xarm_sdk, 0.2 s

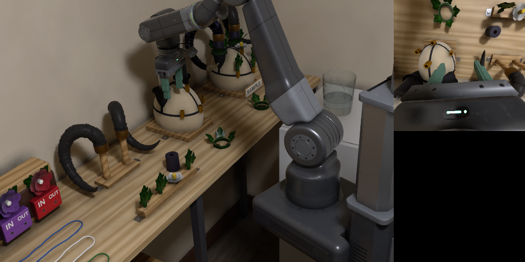R 587 58 1060, 0 0 -100, -39 92 0, 70. Base. Camera -696 945 1796, 69 -52 -50, -64 -77 -8
arm.set_servo_cartesian([587.0, 57.6, 1059.9, -179.8, 0.1, -157.0])
arm.set_gripper_position(540)
base.move(0.0, 0.0, 0.0)

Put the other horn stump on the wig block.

arm.set_servo_cartesian([558.7, 85.8, 1028.1, -179.8, 0.0, -155.0])
base.move(0.0, 0.1, 0.0)
